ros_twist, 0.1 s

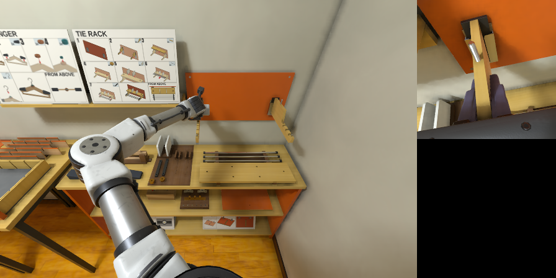R 994 52 308, 82 0 -58, 1 -100 0, 12. Base. Head 0 39. Camera 255 0 730, 78 0 -63, 0 -100 0

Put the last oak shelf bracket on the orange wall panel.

twist: {linear: {x: 0.000, y: 0.000, z: 0.000}, angular: {x: 0.00, y: 0.00, z: 0.00}}
gripper: {position: 0.038}
cmd_vel: {linear: {x: 0.000, y: 0.000}, angular: {z: 0.00}}
head: {pan: 0.00, tilt: 0.00}
